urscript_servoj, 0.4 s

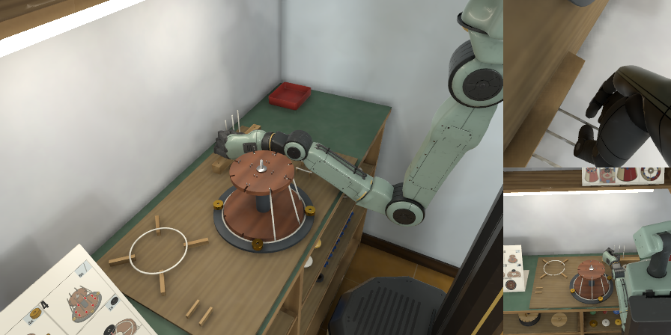R joints -8 4 115 0 -36 -84, 712 48 90, 85 -49 -17, 50 87 0, 5, tips 22 39 129, 24 74 131, 8 52 89, -14 49 80. Torso joints 559. Base. Camera 105 840 779, 42 -65 -63, -86 -51 -5
servoj([-0.1356, 0.0618, 2.0057, -0.0037, -0.6334, -1.4587])
rq_move(245)
set_thumb([0.022, 0.039, 0.129])
set_index([0.024, 0.074, 0.131])
set_middle([0.008, 0.052, 0.089])
set_ring([-0.014, 0.049, 0.080])
set_torso([0.559])
set_base([0.000, 0.000, 0.0000])

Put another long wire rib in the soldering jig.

servoj([-0.1364, 0.0605, 2.0066, -0.0033, -0.6341, -1.4585])
rq_move(255)
set_thumb([0.022, 0.043, 0.129])
set_index([0.024, 0.069, 0.131])
set_middle([0.007, 0.052, 0.089])
set_ring([-0.014, 0.048, 0.079])
set_base([0.000, 0.000, 0.0004])
